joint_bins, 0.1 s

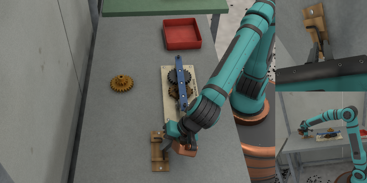R joints -62 8 103 -30 54 -21, 483 593 29, 50 7 -86, -86 -11 -51, 14. Camera 469 1198 971, 11 -67 -73, -99 -13 -4

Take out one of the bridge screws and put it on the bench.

127 126 123 130 135 125 33
